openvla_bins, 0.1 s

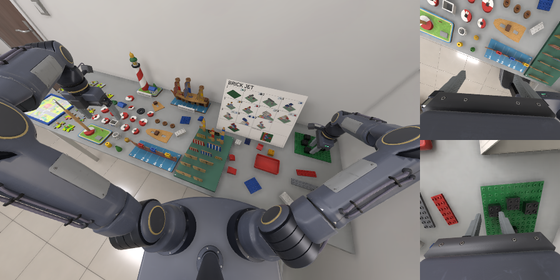R 558 44 763, 0 56 83, 33 -78 53, 40. L -428 -97 560, 0 57 82, 100 5 -3, 110. Base. Camera 716, 0 -56 -83

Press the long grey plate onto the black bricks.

121 140 117 128 128 128 106 128 128 128 128 128 128 255 128 128 128
